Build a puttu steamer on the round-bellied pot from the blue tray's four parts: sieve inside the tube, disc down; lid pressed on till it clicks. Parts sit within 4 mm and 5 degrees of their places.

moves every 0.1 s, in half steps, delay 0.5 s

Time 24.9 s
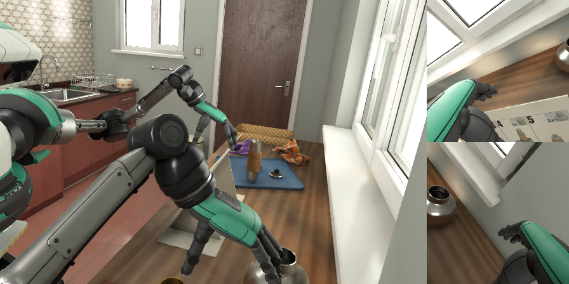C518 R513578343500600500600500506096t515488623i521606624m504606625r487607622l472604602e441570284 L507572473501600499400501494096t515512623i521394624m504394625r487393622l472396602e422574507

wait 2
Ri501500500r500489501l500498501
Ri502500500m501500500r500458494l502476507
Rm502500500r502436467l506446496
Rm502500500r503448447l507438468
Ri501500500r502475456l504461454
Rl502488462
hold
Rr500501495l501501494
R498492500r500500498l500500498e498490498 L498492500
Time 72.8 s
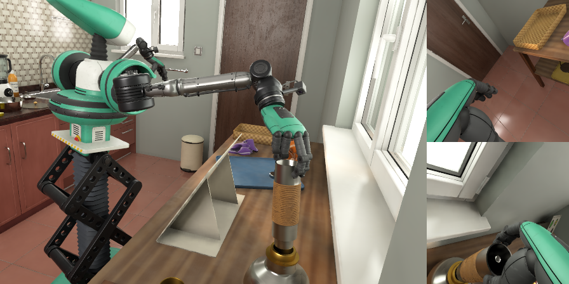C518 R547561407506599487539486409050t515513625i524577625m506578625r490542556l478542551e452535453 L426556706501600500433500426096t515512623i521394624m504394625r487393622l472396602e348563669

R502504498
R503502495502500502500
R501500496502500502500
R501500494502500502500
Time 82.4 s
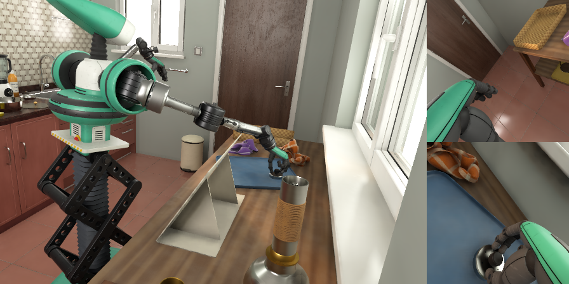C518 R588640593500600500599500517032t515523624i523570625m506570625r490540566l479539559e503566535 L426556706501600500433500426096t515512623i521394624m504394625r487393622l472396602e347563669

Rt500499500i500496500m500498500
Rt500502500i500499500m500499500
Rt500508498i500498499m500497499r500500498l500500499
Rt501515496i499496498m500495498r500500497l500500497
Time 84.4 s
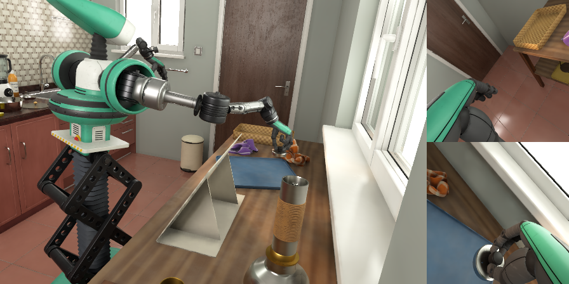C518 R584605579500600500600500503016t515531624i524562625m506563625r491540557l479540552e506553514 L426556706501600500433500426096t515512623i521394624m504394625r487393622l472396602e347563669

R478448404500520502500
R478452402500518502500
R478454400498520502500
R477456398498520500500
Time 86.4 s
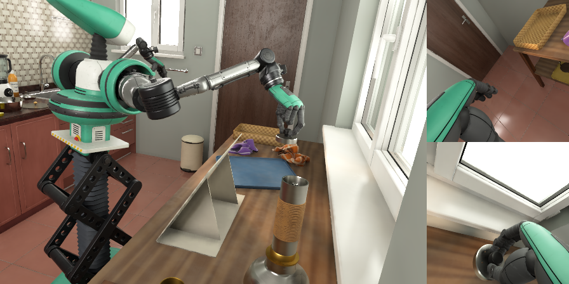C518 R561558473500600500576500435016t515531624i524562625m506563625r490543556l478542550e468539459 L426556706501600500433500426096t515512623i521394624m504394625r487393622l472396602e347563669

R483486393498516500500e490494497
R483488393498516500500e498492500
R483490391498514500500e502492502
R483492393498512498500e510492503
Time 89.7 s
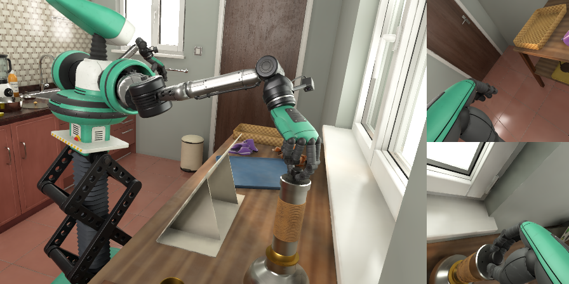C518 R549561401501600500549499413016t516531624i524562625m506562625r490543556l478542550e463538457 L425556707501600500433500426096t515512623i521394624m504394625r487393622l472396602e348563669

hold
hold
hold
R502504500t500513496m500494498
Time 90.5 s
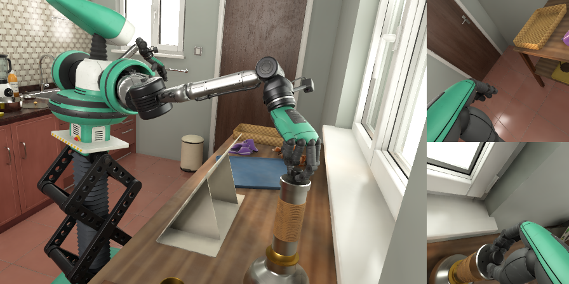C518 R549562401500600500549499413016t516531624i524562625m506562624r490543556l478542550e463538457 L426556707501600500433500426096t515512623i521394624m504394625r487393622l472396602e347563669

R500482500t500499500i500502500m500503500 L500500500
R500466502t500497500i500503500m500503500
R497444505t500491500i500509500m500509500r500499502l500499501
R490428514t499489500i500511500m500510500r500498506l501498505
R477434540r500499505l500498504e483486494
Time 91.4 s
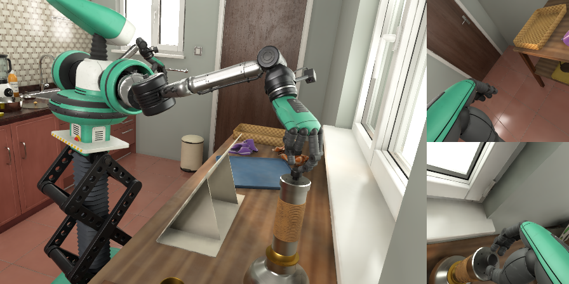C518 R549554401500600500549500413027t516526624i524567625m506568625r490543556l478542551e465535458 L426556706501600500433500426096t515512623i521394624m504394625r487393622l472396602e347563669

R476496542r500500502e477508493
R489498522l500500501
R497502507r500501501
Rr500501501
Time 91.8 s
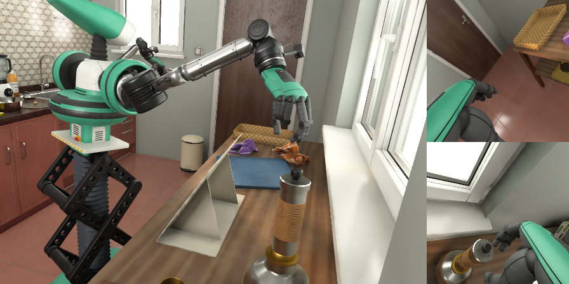C518 R542542413501600499549499413044t515517624i524576625m506576625r490541562l479539557e457534455 L426556706501600500433500426096t515512623i521394624m504394625r487393622l472396602e348563669

R500500500
hold
hold
hold
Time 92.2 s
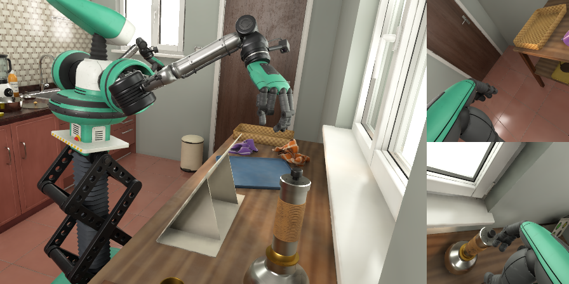C518 R537541423500600500549500413044t515517624i524576625m506576625r490539565l478539559e452535453 L426556706501600500433500426096t515512623i521394624m504394625r487393622l472396602e347563669

hold
hold
hold
hold
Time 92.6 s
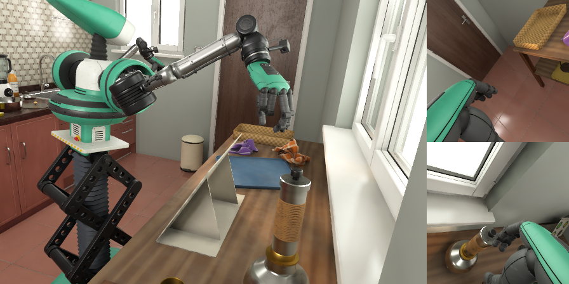C518 R537541423500600500549500413044t515517624i524576625m506576625r490540566l478539560e452535453 L426556706501600500433500426096t515512623i521394624m504394625r487393622l472396602e347563669

hold
hold
hold
hold
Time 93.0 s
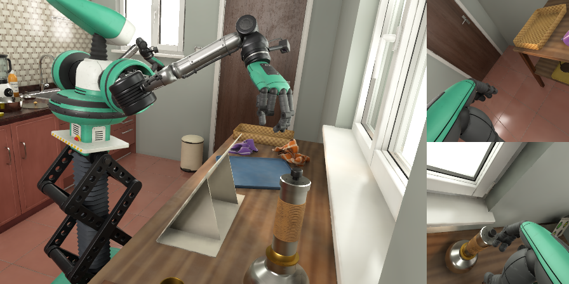C518 R537541423500600500549500413044t515517624i524576625m506576625r490540566l478539560e452535453 L426556706501600500433500426096t515512623i521394624m504394625r487393622l472396602e347563669

done
